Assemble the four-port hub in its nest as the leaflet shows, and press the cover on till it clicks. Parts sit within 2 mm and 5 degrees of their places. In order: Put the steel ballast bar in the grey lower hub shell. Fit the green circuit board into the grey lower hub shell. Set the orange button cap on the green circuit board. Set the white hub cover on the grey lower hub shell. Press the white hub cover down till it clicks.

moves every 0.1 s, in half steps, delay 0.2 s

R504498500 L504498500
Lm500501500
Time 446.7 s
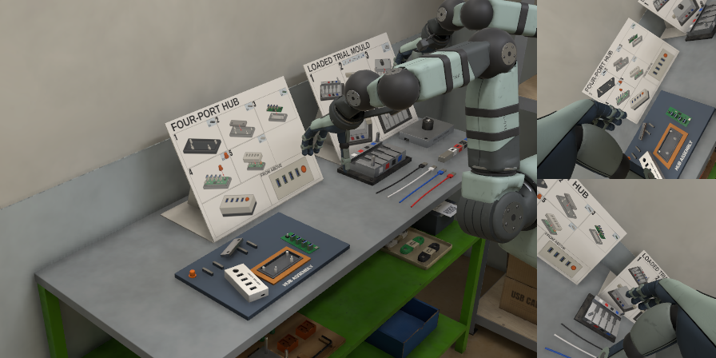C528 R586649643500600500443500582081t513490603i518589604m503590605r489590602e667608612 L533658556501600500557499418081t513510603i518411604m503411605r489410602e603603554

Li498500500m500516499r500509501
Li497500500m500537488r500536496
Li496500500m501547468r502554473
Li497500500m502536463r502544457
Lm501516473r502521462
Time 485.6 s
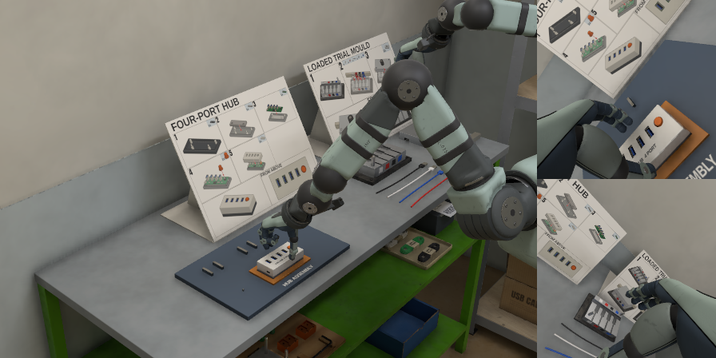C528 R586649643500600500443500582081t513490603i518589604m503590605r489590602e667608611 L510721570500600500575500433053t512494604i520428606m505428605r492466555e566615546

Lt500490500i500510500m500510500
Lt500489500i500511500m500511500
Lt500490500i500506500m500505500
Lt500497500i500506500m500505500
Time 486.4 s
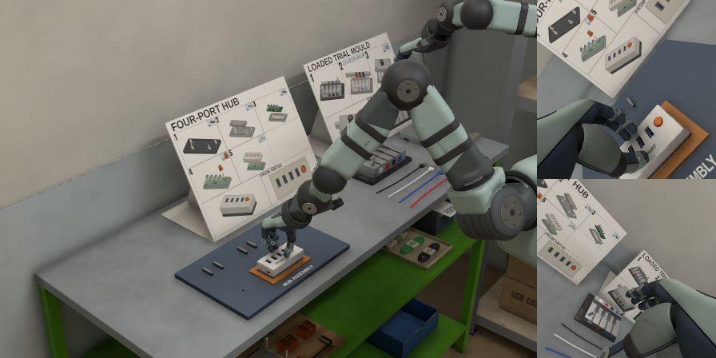C528 R586649643500600500443500582081t513490603i518589604m503590605r489590602e667608611 L510721570500600500575500433022t512478605i520444606m505444605r492466555e566615546

L502506500t500501500i500499500
L502512500
L502514500
L504514498
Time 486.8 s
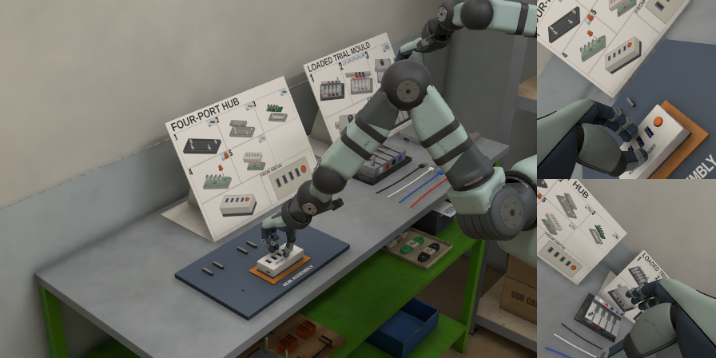C528 R586649643500600500443500582081t513490603i518589604m503590605r489590602e667608611 L510722571500600500575500433020t513477604i520444606m505445605r492466555e565616547

L504518498
L504522500500500498500
L504524498m500499500
L504524498t500499500m501500500
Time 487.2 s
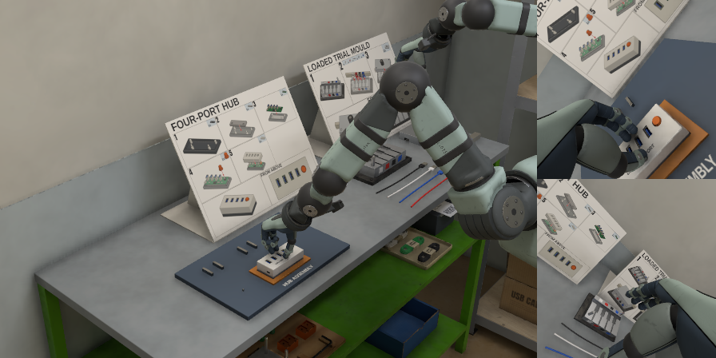C528 R587649643500600500443500582081t513490603i518589604m503590605r489590602e666608611 L510723571500600500575501433020t513477604i520445605m505445605r492466555e564616547

Lt501491498i500504499m500504498r500500499
Lt502482495i499508498m500508497r500500497
Lt503474490i499513496m499512495
L502524498t504474490
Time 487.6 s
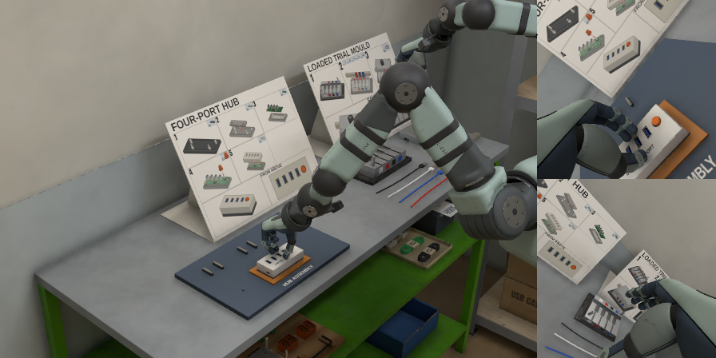C528 R587649643500600500443500582081t513490603i518589604m503590605r489590602e666609612 L510723571500600501575500433019t512477604i520445605m505447604r492466555e564617547

L496520502t503482494i499504498m500502499r500500498
L498502500t500515506i501487505m500489505r500500503
L502484496t500516506i502484506
L498468490500502500500t500517504i502483504m500486504
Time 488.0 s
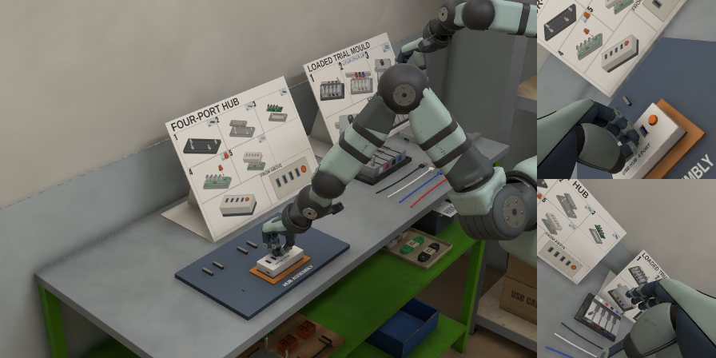C528 R586649643500600500443500582081t513490603i518589604m503590605r489590602e666609611 L510724571501600501575500433000t512462599i518457600m505455600r492466552e564617547

L493458482500506502500t500515501i501485501m500488501
L485456469500512502500t500512500i500490500m500489500e507490478
L474460457500516500500t500512500i500491500m500489500e493500484
L462460445500520500500t500512500i500491500m500489500e481510485
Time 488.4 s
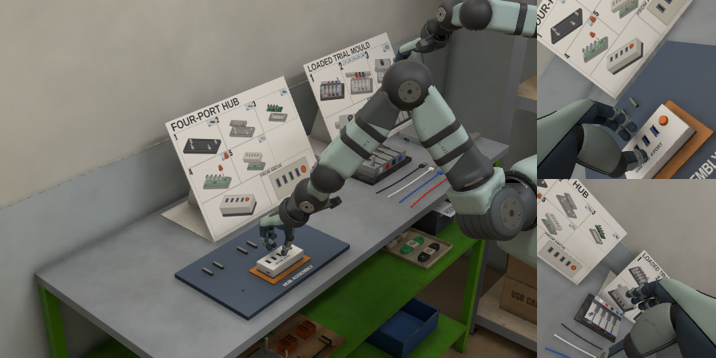C528 R586649643500600500443500582081t513490603i518589604m503590605r489590602e667608611 L508719569501600500573500432027t512479604i520439605m505441605r492466555e566614544

L454458436500524500500t500512500i500490500m500489500e475516473
L451454432500526500500t500508500m500493500e469522463
L453454432500526502500e466526459
L464462443500520502500
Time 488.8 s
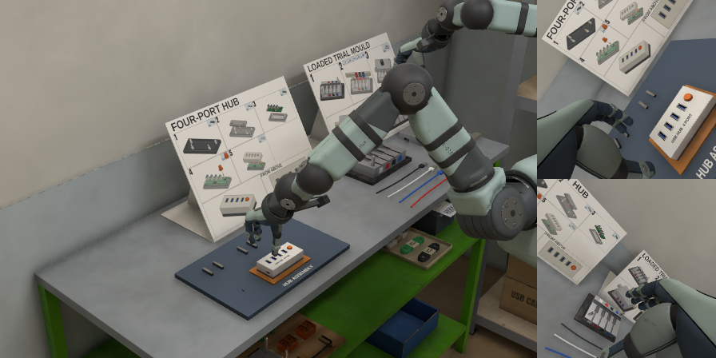C528 R586649643500600500443500582081t513490603i518589604m503590605r489590602e667608612 L499708556501600500560500420057t512495604i520426606m505426605r492466555e562617537

L474472457500514500500
L487484478500508500500e483516483
L498494494
hold
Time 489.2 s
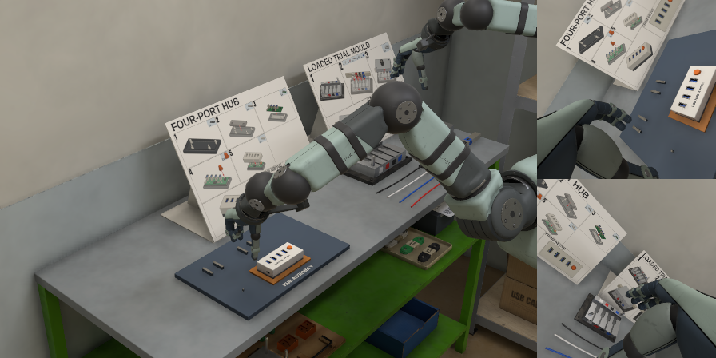C528 R586649643500600500443500582081t513490603i518589604m503590605r489590602e667608612 L491702545500600500549500413062t512498604i520424605m505424605r492466555e558620530

hold
hold
hold
hold
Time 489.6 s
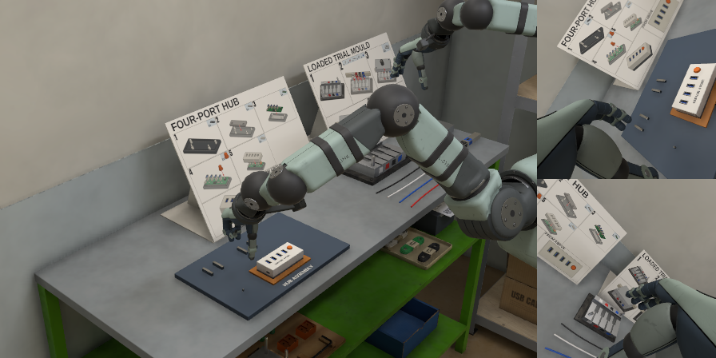C528 R586649643500600500443500582081t513490603i518589604m503590605r489590602e667608612 L490701544500600500548500412062t512498604i520424605m505424605r492466555e557621530

hold
hold
hold
hold
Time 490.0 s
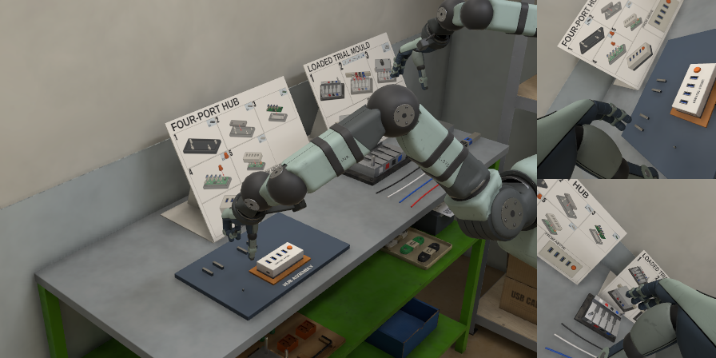C528 R586649643500600500443500582081t513490603i518589604m503590605r489590602e667608612 L490701544500600500548500412062t512498604i520424605m505424605r492466555e557621530

hold
hold
hold
hold
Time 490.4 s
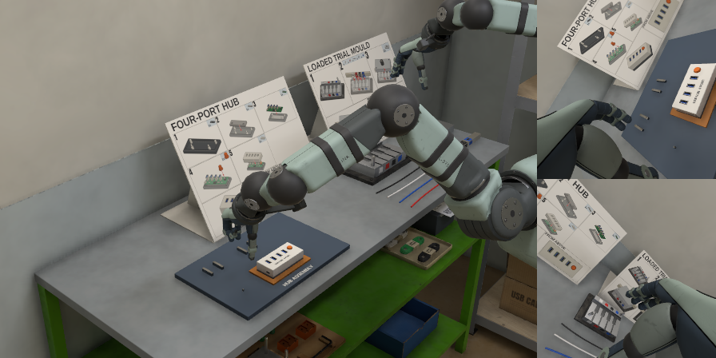C528 R586649643500600500443500582081t513490603i518589604m503590605r489590602e667608612 L490701544500600500548500412062t512498604i520424605m505424605r492466555e557621530

hold
hold
hold
hold
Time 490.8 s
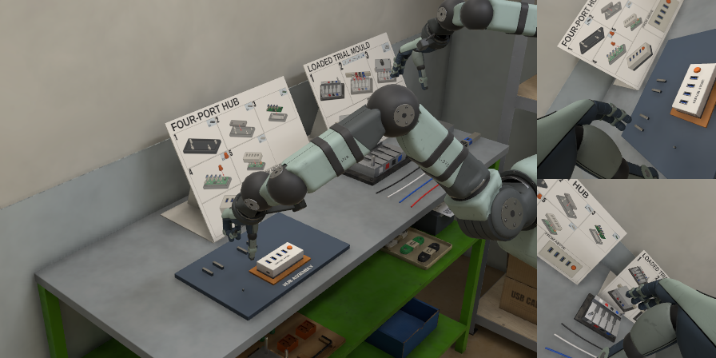C528 R586649643500600500443500582081t513490603i518589604m503590605r489590602e667608612 L490701544500600500548500412062t512498604i520424605m505424605r492466555e557621530

done
